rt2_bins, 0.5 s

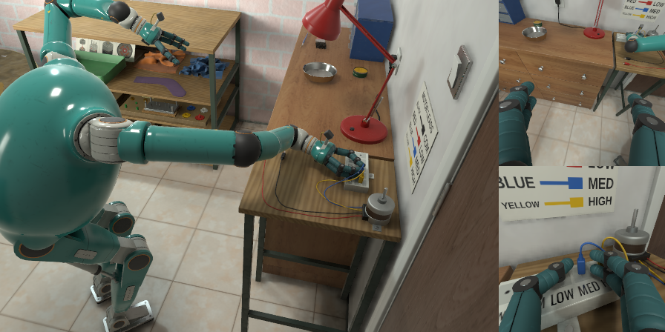R 730 -497 50, 45 -88 -12, -89 -46 0, 22, tips 0 -21 146, 12 19 147, -12 19 147. L 460 164 217, 66 -50 -55, -59 -81 3, 126, tips 0 75 145, 12 -74 147, -12 -74 147. Base. Camera -45 -1071 797, 42 64 -64, 85 -53 3

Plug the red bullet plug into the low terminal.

0 112 156 140 175 121 135 211 128 129 128 128 128 128 128 128 128 128 128 128 128 128 128 0 128 128 128 128 128 128 128 128 128 128 128 128
